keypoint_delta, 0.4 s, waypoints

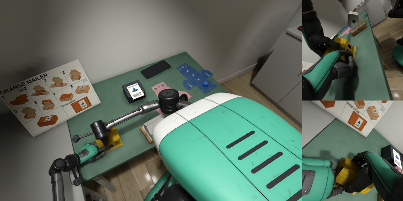R -265 801 355, 5 99 -15, -38 16 91, 76, tips 14 0 124, 21 90 125, 4 91 126, -12 91 121, -27 89 109. L -288 859 274, 17 97 18, -66 25 -71, 0, tips 32 -78 94, 28 -110 121, 5 -40 64, -10 -38 59, -22 -38 55. Base. Camera 861, -1 80 60, 100 2 0

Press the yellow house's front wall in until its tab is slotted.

R500506499495502513506497487t502507501i500499500m500499500r500499500l500499500 L496500508500501500500501500t500500500i497500501m500500500r500500500l500500500 B500500500
